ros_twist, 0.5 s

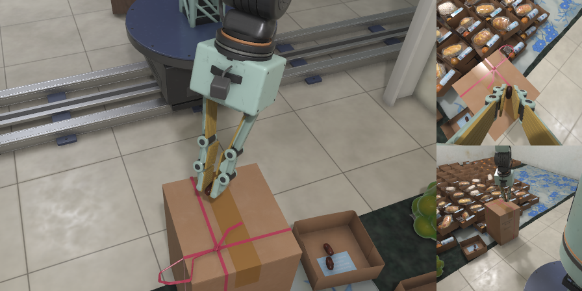R 750 -267 384, 18 -26 -95, -81 -58 0, 16. Camera 1204 -461 977, -64 29 -72, 38 92 3

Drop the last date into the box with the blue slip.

twist: {linear: {x: 0.013, y: 0.107, z: -0.001}, angular: {x: 0.00, y: -0.01, z: 0.17}}
gripper: {position: 0.014}
